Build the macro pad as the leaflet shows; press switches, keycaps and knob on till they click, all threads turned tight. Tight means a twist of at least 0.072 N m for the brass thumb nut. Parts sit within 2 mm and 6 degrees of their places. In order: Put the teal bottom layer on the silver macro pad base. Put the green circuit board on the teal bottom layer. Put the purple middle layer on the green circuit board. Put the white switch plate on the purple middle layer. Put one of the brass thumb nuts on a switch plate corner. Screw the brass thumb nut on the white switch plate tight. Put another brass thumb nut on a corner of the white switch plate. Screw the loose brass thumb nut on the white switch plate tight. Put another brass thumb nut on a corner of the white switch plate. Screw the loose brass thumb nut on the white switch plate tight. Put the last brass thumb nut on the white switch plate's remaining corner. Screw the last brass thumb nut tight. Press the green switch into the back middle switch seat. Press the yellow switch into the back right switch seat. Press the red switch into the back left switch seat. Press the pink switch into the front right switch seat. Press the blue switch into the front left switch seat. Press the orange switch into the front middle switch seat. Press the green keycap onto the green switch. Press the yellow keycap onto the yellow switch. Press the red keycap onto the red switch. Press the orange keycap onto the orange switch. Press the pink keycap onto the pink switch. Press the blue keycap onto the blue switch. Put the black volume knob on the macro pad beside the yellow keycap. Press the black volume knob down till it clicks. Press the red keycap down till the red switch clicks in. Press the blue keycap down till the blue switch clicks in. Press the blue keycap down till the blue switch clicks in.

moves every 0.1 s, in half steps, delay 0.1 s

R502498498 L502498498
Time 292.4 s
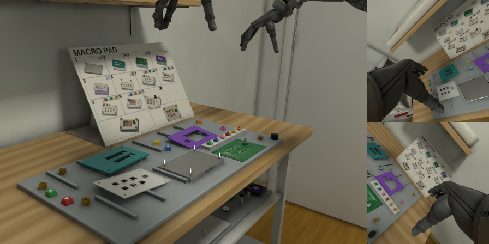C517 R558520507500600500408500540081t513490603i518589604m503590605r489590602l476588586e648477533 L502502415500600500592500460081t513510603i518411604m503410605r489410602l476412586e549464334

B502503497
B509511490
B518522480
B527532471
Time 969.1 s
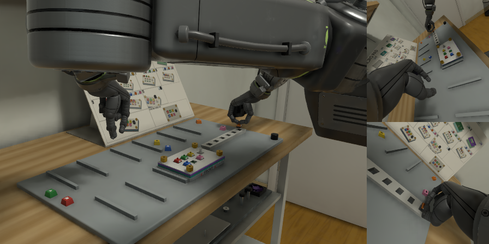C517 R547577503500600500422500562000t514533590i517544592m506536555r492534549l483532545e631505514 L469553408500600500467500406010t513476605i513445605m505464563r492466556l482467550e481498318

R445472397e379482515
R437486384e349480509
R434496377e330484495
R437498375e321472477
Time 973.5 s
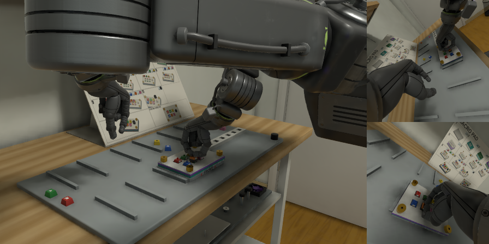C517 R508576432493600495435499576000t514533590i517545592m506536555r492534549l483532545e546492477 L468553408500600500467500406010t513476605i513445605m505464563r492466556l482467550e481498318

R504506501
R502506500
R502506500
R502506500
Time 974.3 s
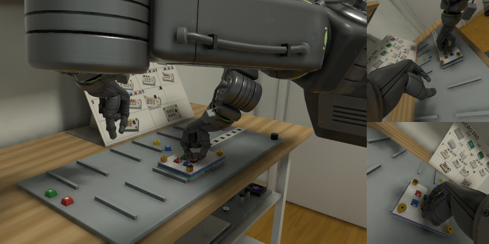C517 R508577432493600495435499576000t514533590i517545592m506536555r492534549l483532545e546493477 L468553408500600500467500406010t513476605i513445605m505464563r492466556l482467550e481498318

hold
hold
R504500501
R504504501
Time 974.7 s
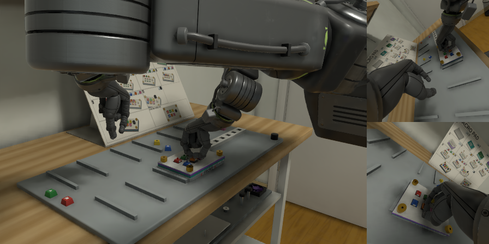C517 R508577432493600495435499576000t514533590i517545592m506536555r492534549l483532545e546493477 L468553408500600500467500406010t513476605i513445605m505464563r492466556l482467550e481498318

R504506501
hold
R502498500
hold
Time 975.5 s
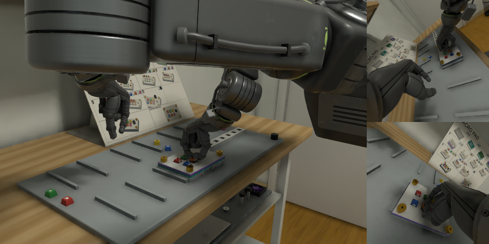C517 R508578433493600495435499576000t514533590i517545592m506536555r492534549l483532545e546493477 L468553408500600500467500406010t513476605i513445605m505464563r492466556l482467550e481498318

hold
R502494500
R502492500
hold
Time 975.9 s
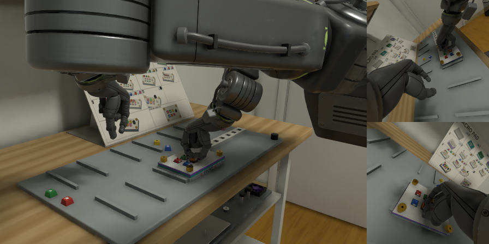C517 R508577432493600495435499576000t514533590i517545592m506536555r492534549l483532545e546493477 L468553408500600500467500406010t513476605i513445605m505464563r492466556l482467550e481498318

hold
hold
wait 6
R502500500500504502500e497494493
Re497494493
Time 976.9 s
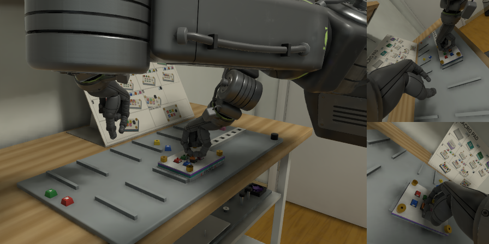C517 R508577432493600495435499576000t514533590i517545592m506536555r492534549l483532545e546492477 L468553408500600500467500406010t513476605i513445605m505464563r492466556l482467550e481498318

R502500500500504502500
R504500501
R504504501
R504506501
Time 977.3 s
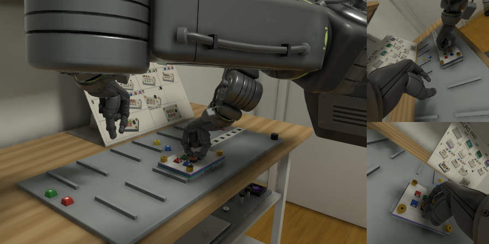C517 R508577432492600495436499577000t514533590i517545592m506536555r492534549l483532545e546492476 L468553408500600500467500406010t513476605i513445605m505464563r492466556l482467550e481498318

R502506500
R502504500
hold
R502498500
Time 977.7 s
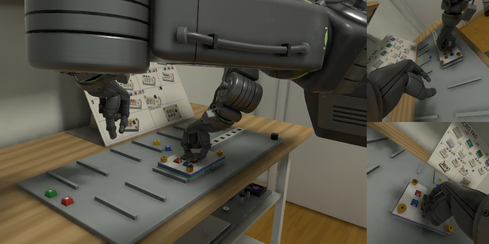C517 R508578433492600495437499577000t514534590i517545592m506536555r492534549l483532545e546492476 L468553408500600500467500406010t513476605i513445605m505464563r492466556l482467550e481498318

hold
hold
hold
hold
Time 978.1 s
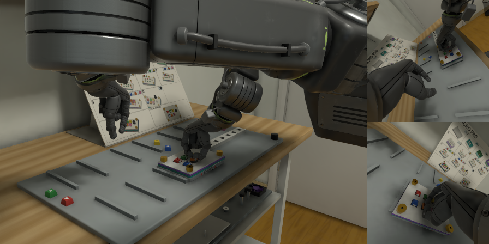C517 R508578433492600495436499577000t514533590i517545592m506536555r492534549l483532545e546492476 L468553408500600500467500406010t513476605i513445605m505464563r492466556l482467550e481498318

hold
hold
R504502501
R504504499
hold
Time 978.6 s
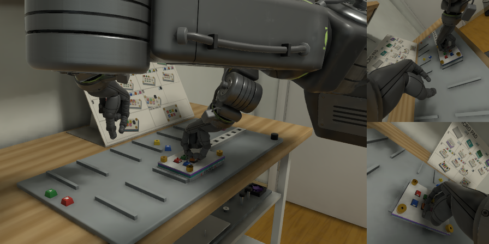C517 R508578433492600495436499577000t514533590i517545592m506536555r492534549l483532545e546492476 L468553408500600500467500406010t513476605i513445605m505464563r492466556l482467550e481498318

R502498500
R502498500
hold
hold
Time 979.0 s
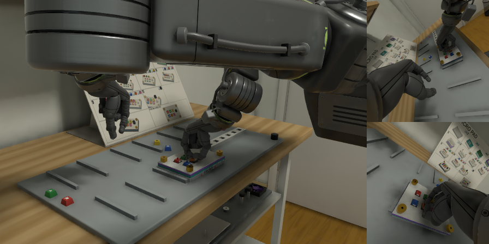C517 R508578433492600495436499577000t514534590i517545592m506536555r492534549l483532545e546493476 L468553408500600500467500406010t513476605i513445605m505464563r492466556l482467550e481498318

hold
hold
R504496499
R504492499
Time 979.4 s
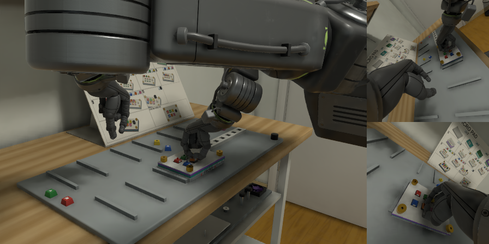C517 R508578433492600495436499577000t514534590i517545592m506536555r492534549l483532545e546493476 L468553408500600500467500406010t513476605i513445605m505464563r492466556l482467550e481498318

hold
R502494500
hold
hold
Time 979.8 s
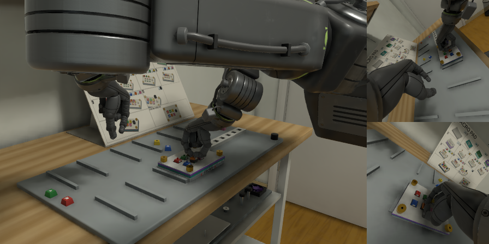C517 R508577432492600495437499577000t514533590i517545592m506536555r492534549l483532545e546492476 L468553408500600500467500406010t513476605i513445605m505464563r492466556l482467550e481498318

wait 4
R504500501499502504500e499496496
R504500501498506508500e497494493
R504502501496508507500
hold
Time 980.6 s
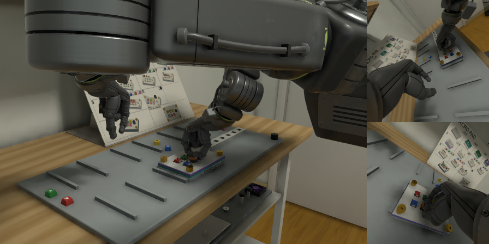C517 R508577433490599495437498578000t514533590i517545592m506536555r492534549l483532545e546491476 L468553408500600500467500406010t513476605i513445605m505464563r492466556l482467550e481498318

R502502500
R502504500500502502500e497498493
R502506500e497500495
R502506500
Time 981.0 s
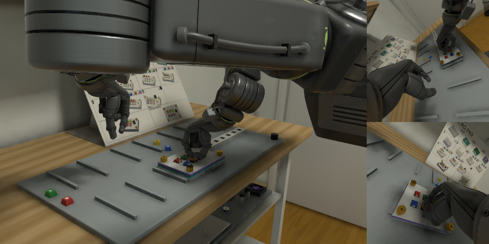C517 R508577433488599494440498580000t514533590i517545592m506536555r492534549l483532545e546492475 L468553408500600500467500406010t513476605i513445605m505464563r492466556l482467550e481498318

hold
R502502500
hold
hold
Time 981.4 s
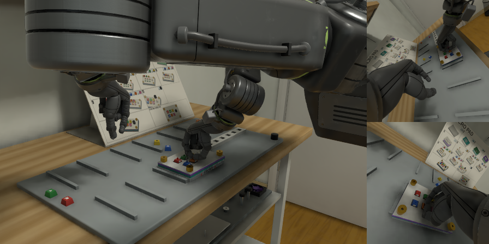C517 R508578432487599494440497580000t514533590i517545592m506536555r492534549l483532545e545492475 L468553408500600500467500406010t513476605i513445605m505464563r492466556l482467550e481498318

R502502500
R502506500
R502508500
R502512500
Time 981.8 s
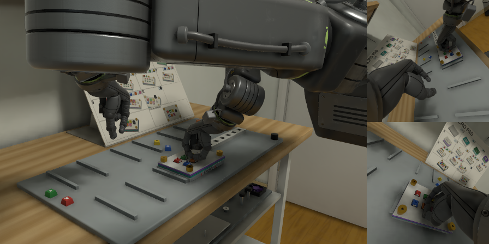C517 R508578432487599494440497580000t514533590i517545592m506536555r492534549l483532545e545492475 L468553408500600500467500406010t513476605i513445605m505464563r492466556l482467550e481498318

R502514500i500495497l500499500
R504518501
hold
hold
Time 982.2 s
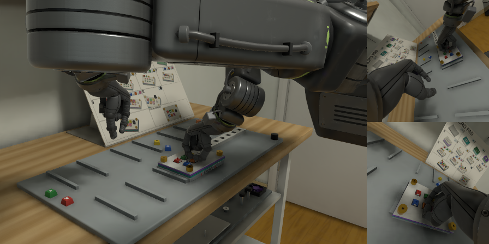C517 R508579432487599494440497580000t514533589i517545591m506536555r492534549l482532545e545493475 L469553408500600500467500406010t513476605i513445605m505464563r492466556l482467550e481498318

R502514502
Rt501504499
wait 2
R502508500t500502500i500497500 L488508498500502500500t500501500i500499500
R504504501t500501500i500500501 L473518495500506500500
R504500501t500499500i500501500 L449534488500510500500
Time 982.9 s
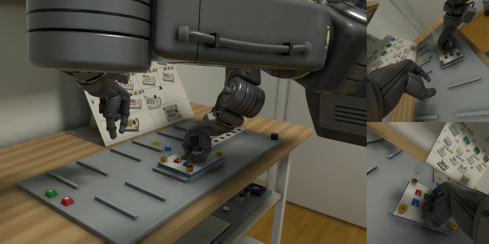C517 R508579432487599494440497580000t514532588i517545590m506536555r492534549l482531545e545493475 L468553408500600500467500406010t513476605i513445605m505464563r492466556l482467550e481498318

R504498501t500498500i500502500 L432546483500514500500
R504496501t500497500i500503500 L419556478500518502500
R502494500i500503501 L411560476500520502500
R502486498t500498501i499504501m500500502r500500502l500500501 L409562474500520502500
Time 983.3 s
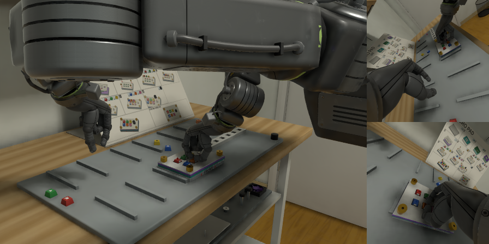C517 R508579433487599494440497580000t514531588i517547590m506536555r492534549l482531545e545493475 L457561406501600500460500408011t512477605i513444605m505464563r492466556l482467550e479500322

R504476501500498500500t501499502m500500505r500500503 L411562476500518502500
R508460512502490500500t501498502i499503501m500500505l500501503 L423556479500516502500
R511448525504478499500m500500505 L438546484500512502500e479522555
R519448547506460499500r500500502e552432547 L461536490500508502500
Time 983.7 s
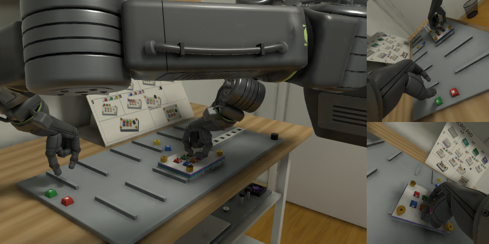C517 R508576433487599494439497579002t514528590i516551591m506536559r492534552l482532547e546490476 L442571401501600500450501414011t512477605i513444605m505464563r492466556l482467550e475505331

R526452564509444498500m500500502l501500501e574430568 L479526494500506502500
R533458580511432498500r500500502l500500501e601450597 L492516498
R536460587511426496500r500500502l500500501e622462605
R538462589509424496500e642474607
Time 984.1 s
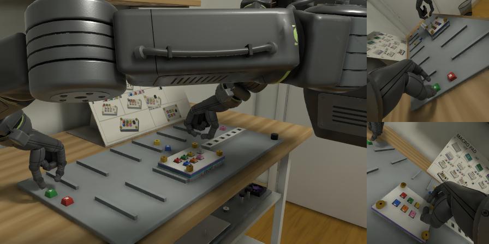C517 R512567443490599495419495558004t515527590i515551592m506536562r492534554l482532549e558479487 L436577400501600500446501416011t512477605i513444605m505464563r492466556l482467550e473507336

R538462589509424496500l500501501e656490600
R538462587507424495500i499500500e662502587 L502498498
R538464587507424495500e653500563
R534466584505424495500e628482531
